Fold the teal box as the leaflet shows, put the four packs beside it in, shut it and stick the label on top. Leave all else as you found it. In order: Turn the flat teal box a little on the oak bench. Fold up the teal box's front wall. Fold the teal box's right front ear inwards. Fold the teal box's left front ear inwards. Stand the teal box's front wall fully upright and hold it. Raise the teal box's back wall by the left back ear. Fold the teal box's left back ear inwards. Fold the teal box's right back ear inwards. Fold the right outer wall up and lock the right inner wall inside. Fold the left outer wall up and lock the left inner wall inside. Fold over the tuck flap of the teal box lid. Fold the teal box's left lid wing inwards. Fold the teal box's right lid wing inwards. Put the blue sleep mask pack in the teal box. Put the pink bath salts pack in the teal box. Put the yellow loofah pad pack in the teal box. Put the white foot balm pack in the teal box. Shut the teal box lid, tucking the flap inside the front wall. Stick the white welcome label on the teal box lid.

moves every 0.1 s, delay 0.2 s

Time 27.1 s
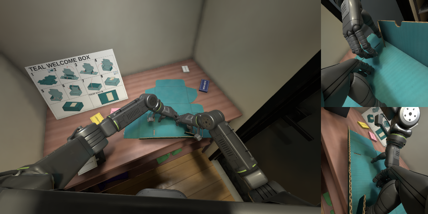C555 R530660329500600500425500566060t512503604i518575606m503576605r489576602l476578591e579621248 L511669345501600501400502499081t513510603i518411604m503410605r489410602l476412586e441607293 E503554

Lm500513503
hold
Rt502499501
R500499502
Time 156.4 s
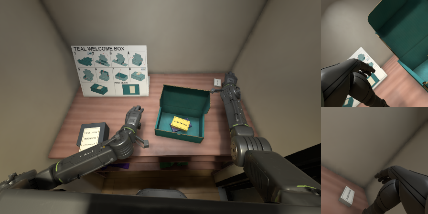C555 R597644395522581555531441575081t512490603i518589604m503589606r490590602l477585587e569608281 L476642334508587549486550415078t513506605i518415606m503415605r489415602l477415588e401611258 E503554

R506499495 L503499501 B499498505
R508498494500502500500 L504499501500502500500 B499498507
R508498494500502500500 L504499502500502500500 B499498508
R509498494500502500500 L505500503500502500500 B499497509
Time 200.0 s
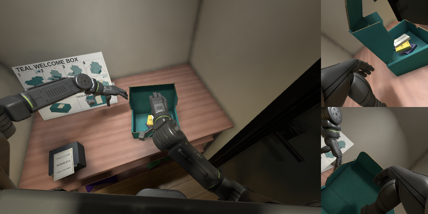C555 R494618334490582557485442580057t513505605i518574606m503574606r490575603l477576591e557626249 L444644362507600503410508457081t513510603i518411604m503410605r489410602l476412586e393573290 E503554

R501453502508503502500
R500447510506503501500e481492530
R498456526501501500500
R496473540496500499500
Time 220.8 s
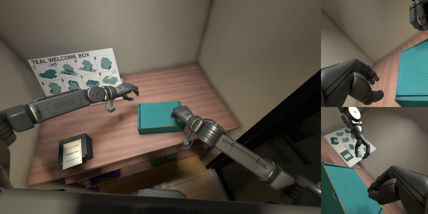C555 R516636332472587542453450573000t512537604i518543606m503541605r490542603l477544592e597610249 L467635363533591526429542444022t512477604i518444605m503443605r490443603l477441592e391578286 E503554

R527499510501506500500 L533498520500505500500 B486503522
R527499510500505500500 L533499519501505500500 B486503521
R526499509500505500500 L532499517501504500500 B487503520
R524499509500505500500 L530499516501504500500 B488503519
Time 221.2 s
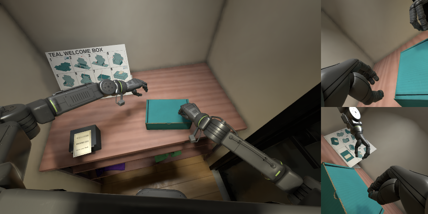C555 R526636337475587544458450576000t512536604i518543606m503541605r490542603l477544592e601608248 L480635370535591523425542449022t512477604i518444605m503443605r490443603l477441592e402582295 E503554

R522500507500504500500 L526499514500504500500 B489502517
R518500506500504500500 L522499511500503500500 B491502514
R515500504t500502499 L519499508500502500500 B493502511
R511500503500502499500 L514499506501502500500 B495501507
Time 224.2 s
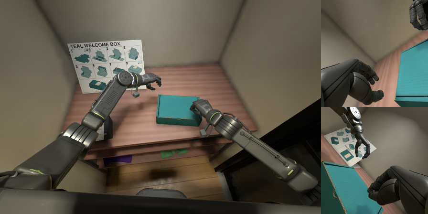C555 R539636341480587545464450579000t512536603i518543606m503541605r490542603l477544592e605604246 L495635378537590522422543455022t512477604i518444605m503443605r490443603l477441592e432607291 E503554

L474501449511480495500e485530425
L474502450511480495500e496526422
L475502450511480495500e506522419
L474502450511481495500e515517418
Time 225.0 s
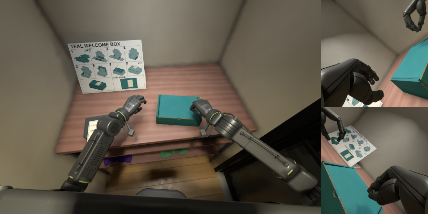C555 R539636342480587545464450579000t512536603i518543606m503541605r490542603l477544592e605604246 L478636349529577556451563440022t512477604i518444605m503443605r490443603l477441592e425625240 E503554

L473504451511479496500
L472504452511479496500
L471505453511479496500
L470505454511480496500
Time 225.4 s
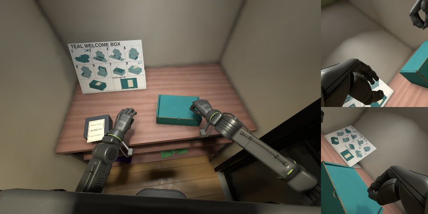C555 R539636342480587545464450579000t512536603i518543606m503541605r490542603l477544592e605604247 L469637333519568571469573439022t512477604i518444605m503443605r490443603l477441592e433623214 E503554

L468506455511480496500
L467507457511480495500
L465508460511479495500
L463510463511480495500e504486482
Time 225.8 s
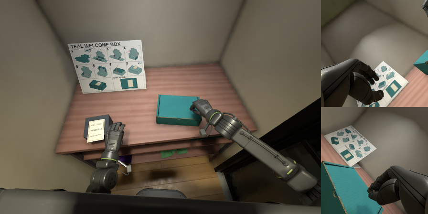C555 R539636342480587545464450579000t512536603i518543606m503541605r490542603l477544592e605604247 L456638317501556583490583445022t512477604i518443605m503443605r490443603l477441592e438615197 E503554

L459512469509485497500e485490489
L455515475506490498500e466492496
L451518484e458494503
L452519492e461496508
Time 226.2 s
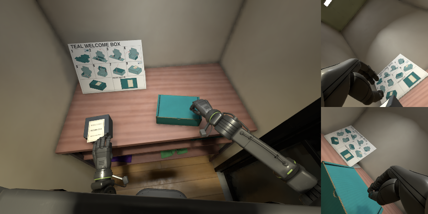C555 R539636342480587545464450579000t512536603i518543606m503541605r490542603l477544592e605604247 L443641304486546588506589455022t512477604i518443605m503443605r490443603l477441592e438609190 E503554

L466514497e475499507
L482507499e489500504
Le497500501
hold
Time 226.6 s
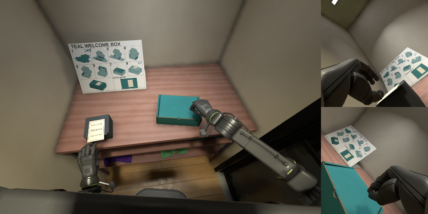C555 R540636342480587545464450579000t512536603i518543606m503541605r490542603l477544592e605604247 L430646301483543588509590457022t512478604i518443605m503443605r490443603l477441592e426607192 E503554

hold
hold
hold
hold
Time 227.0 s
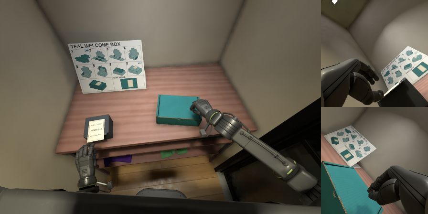C555 R539636342480587545464450579000t512536603i518543606m503541605r490542603l477544592e605604247 L427647301482544588509590457022t512478604i518443605m503443605r490443603l477441592e425607192 E503554

L499500500
L498501500
hold
hold
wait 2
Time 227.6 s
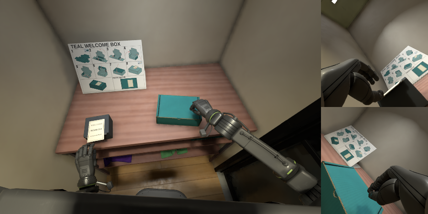C555 R539636342480587545464450579000t512536603i518543606m503541605r490542603l477544592e605604247 L426648301482544588509590457022t512477604i518443605m503443605r490443603l477441592e425608192 E503554

L499509505
L497517512
L495519521
L494513527t500498500i500503500m500503500r500504500l500503500
L494507526t500496500i500505500m500505500r500506500l500505500
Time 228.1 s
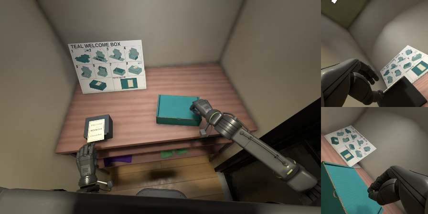C555 R539636342480587545464450579000t512536603i518543606m503541605r490542603l477544592e605604247 L426649302482544588509590457022t512478604i518443605m503443605r490443603l477441592e425609195 E503554

L495503522i500505500m500505500r500506500l500505500
L496500513t500496500i500506500m500505500r500506499l500505500
L498499506t500497500i500506500m500505500r500506499l500505500
Lt500497500i500506500m500505500r500506500l500505500
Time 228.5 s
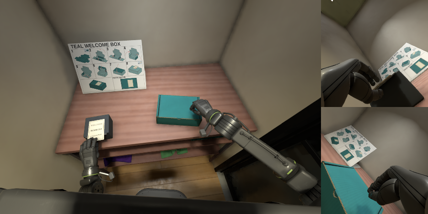C555 R540636342480587545464450579000t512536603i518543606m503541605r490542603l477544592e605604247 L425654310482543588509590458016t512475604i518447605m503447605r489447603l477444592e425615202 E503554

Lt500496500i500506500m500505500r500505500l500505500
Li500501500m500505500r500505500l500505500
Lt500496500i500500499m500501499r500501500l500505500
Lt500496500m500500499
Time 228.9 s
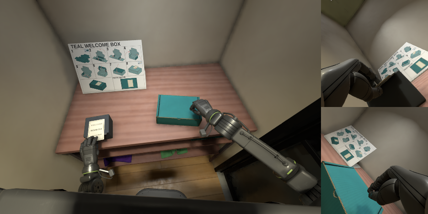C555 R539636342480587545464450579000t512536603i518543606m503541605r490542603l477544592e605604247 L424654313482543588509590457005t513471604i518453606m503453606r489455602l477451592e425615203 E503554

Lt500496500
Lt500496500
Lt502485494i499510497m500506498r501504498l500502500
Lt504470483i498518492m501510495r501506497
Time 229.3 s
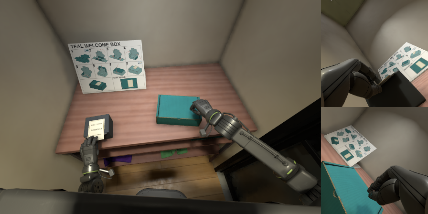C555 R539636342480587545464450579000t512536603i518543606m503541605r490542603l477544592e605604247 L424654313482544588509590457002t513467604i518452606m503452606r489454603l477456592e425615203 E503554

Lt507461471i498525486m501514492r501508496l500501500
Lt506464473m501514492
Lt506464473m501515492l500501500
Lt505468478i498522489m502514493e491498502
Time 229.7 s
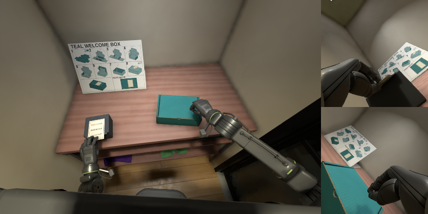C555 R539636342480587545464450579000t512536603i518543606m503541605r490542603l477544592e605604247 L424654313482543588509590458000t513463603i520454605m503453605r489455602l477458592e425615203 E503554

Lt505470480i498521489m501513493r501507497e476495506
Lt505472482i499520490m501513494e462492512
Lt505473484i499519491m502512494e455489518
Lt504474484r502506497e453488524
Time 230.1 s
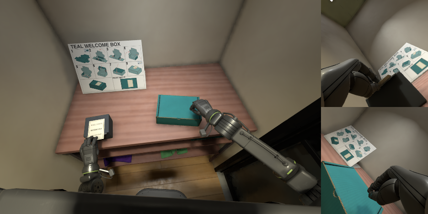C555 R539637342480587545464450579000t512536603i518543606m503541605r490542603l477544592e605604247 L424653313482543589508590458000t512462603i517454605m502453605r489455602l477459592e421615204 E503554

L499502499t504474485i499518491e454486529
Lm499511494r501505498e457486534
Lt503475486i499517492r500504498e460486538
Le465486540
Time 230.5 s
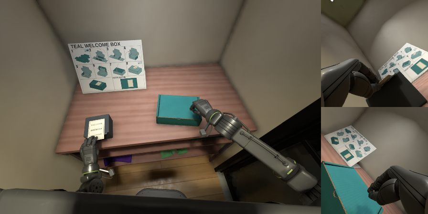C555 R539636342480587545464450579000t512536603i518543606m503541605r490542603l477544592e605604247 L424653313482543589509590458000t513463603i517455605m506454606r490455602l477459592e406611212 E503554

L499501499m501510495e470486539
L499495498e477486527
L499487496e482486513
L500477495e484484503
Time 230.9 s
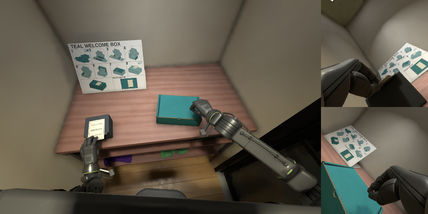C555 R539636342480587545464450579000t512536603i518543606m503541605r490542603l477544592e605604247 L424653313482543589509590458000t513463603i517455605m503454605r489455602l477459592e394606225 E503554

L501468493
L503455491500502500500t504477487r501503499
L507447491501504501500
L500499499500500499500
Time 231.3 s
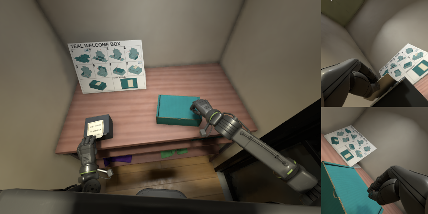C555 R540636342480587545464450579000t512536603i518543606m503541605r490542603l477544592e605604246 L424647312482544588509590457000t513461603i517455605m505455605r490458601l477459592e388601227 E503554

hold
L501499499500500500500t503479488i499518491m499510494
L500499499
hold
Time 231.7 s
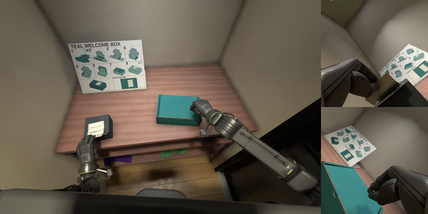C555 R540636342480587545464450579000t512536603i518543606m503541605r490542603l477544592e605604247 L424646312482544588509590457000t513461602i517454606m505454605r490459600l477459592e388601228 E503554

Le504502493
Le513507479
L501500499e523512465
Le532515458
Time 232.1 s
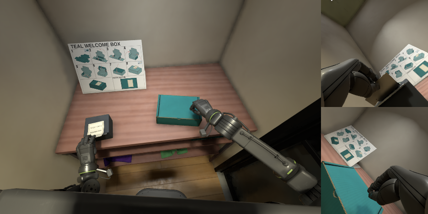C555 R539636342480587545464450579000t512536603i518543606m503541605r490542603l477544592e605604247 L424646312482544588509590457000t513461602i518455606m503455605r490459600l477459592e388601227 E503554

Le539516456
L500499499e544516459
Le548515463
Lt504479489m501510495e551515468
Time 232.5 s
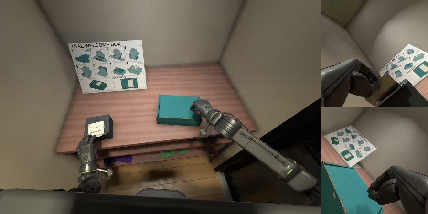C555 R540636342480587545464450579000t512536603i518543606m503541605r490542603l477544592e605604247 L425646312482544588509590457000t512461602i518455606m503455605r490459600l477459592e398605214 E503554

L500500498e546512476
Le530507486
hold
hold
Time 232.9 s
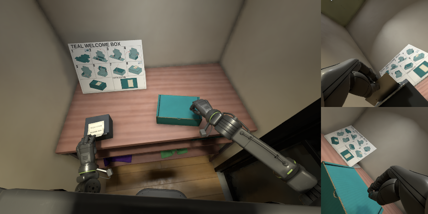C555 R540636342480587545464450579000t512536603i518543606m503541605r490542603l477544592e605604247 L425646312482544588509590457000t513461603i518455606m503455605r490459600l477459592e414610203 E503554

hold
hold
L500494501
L500481507500499499500
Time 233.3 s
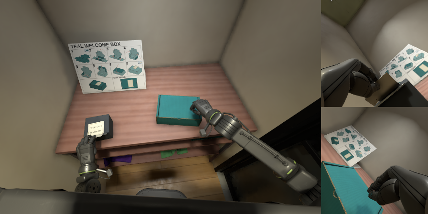C555 R540636342480587545464450579000t512536603i518543606m503541605r490542603l477544592e605604247 L424646312482544588509590457000t513462603i518455606m503455605r490459600l477459592e417611201 E503554

L501462513499498499500e510500493
L503446515499499500500e513500490
L505442512500501501500t503480489i498518490m501510494e513499490
L504455507e509499493
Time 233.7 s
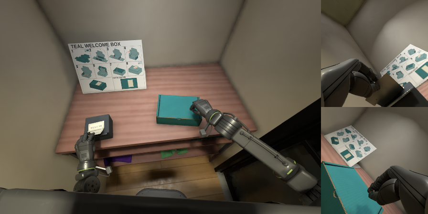C555 R540636342480587545464450579000t512536603i518543606m503541605r490542603l477544592e605604247 L424643313482544588510590457000t513462603i518455605m503455605r490459600l477459592e419611200 E503554

L502474502e504499497
Le500499499
hold
L500500500
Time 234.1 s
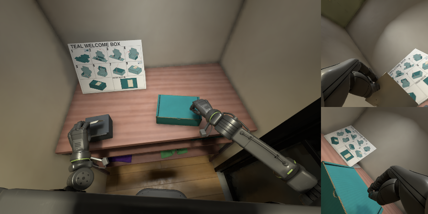C555 R539636342480587545464450579000t512536603i518543606m503541605r490542603l477544592e605604247 L426625318482545587509589456000t512462603i517455605m501455605r490459600l477459592e422610197 E503554

hold
hold
L502499501501501500500
Ri500498500 L510498506e502505507
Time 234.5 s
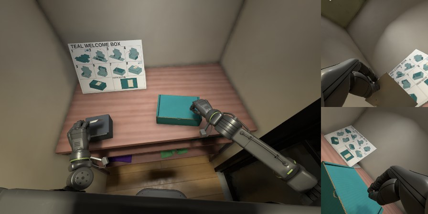C555 R540636342480587545464450579000t512536603i518543606m503541605r490542603l477544592e605604247 L426624318482544588509590456000t512462603i517455605m501455605r490459600l477459592e422610197 E503554

L524496515501502501500t504480490i499519490e504512515
L543492525501503501500e504519527
L560489533501505502500e498523541
L571488535501507502500e489522554
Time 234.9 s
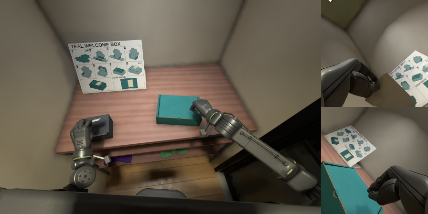C555 R540636342480587545464450579000t512536603i519542606m503541605r490542603l477544592e605604247 L429624320482544588508590457000t512462603i517455605m501455605r490459600l477459592e423612199 E503554

L575490531500508502500e481519564
Rt500502499 L572494524500508502500e477513569
L565500516500508502500e478507569
L554505509501507502500t503480490m503510494e481502565
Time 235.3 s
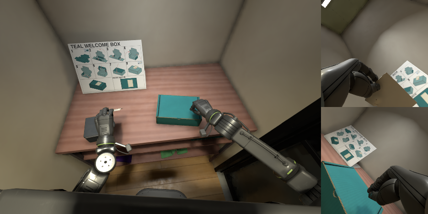C555 R539636342480587545464450579000t512536603i519542605m503541605r490542603l477544592e605604247 L452620331487542590504591458000t512462603i518455605m501455605r490459600l477459592e421620216 E503554

L543508504501506502500e485498556
L530509502500504502500e489497545
L519507500e493496531
L509505499500502501500e496497517
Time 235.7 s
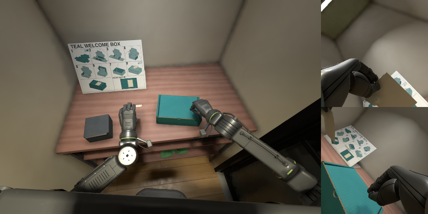C555 R539636342480587545464450579000t512536603i519542605m503541605r490542603l477544592e605604247 L473621335493541591499591459000t513462603i518455605m504455605r490459600l477459592e416622238 E503554

Le498498508
Lt502481491i498519490
L500499499
hold
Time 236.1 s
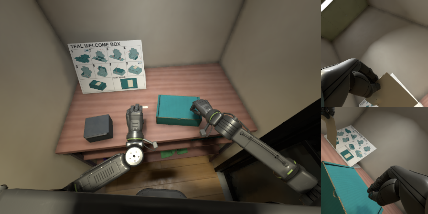C555 R539636342480587545464450579000t512536603i519542605m503541605r490542603l477544592e605604246 L477623335494541591496591459000t513462603i518455605m505455605r490459600l477459592e414621246 E503554

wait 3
L499499499
hold
L499499499
hold
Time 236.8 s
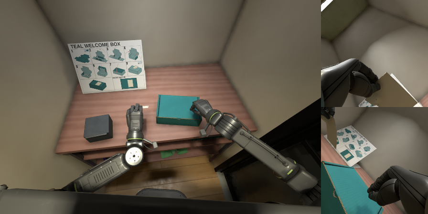C555 R539636342480587545464450579000t512536603i519542605m503541605r490542603l477544592e605604247 L478623335495541591496591459000t513462603i518455605m505455605r490459600l477459592e414621246 E503554

hold
R510499504501497500500 L520501506500502500500
R520500509502493501500 L540504514501503501500
R529500513503491502500 L556505519501505502500
R532500513503491502500 L561506521501506502500
R524499509 L561506520501506502500e546506529
